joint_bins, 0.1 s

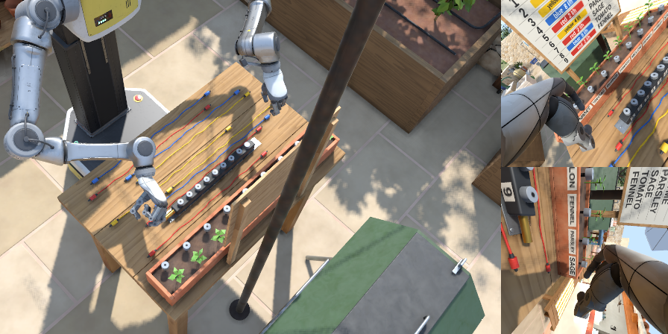R joints 47 55 -75 103 1 -83 42, 691 -377 142, 20 -79 -57, 97 25 0, 18, tips 15 25 122, 18 72 124, 6 47 80, -10 43 72. L joints 46 51 -45 110 46 -72 41, 686 207 207, -1 0 -100, -94 33 1, 19, tips 15 -25 122, 18 -74 124, 6 -47 80, -11 -43 71. Torso joints 789. Base. Camera 1229 -707 1708, -25 41 -88, 72 68 11

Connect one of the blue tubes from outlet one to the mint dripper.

128 126 128 120 127 134 128 32 128 130 128 128 128 128 128 128 128 128 128 128 128 122 124 117 127 135 120 38 129 127 128 128 128 128 128 128 128 128 128 128 128 128 128 128
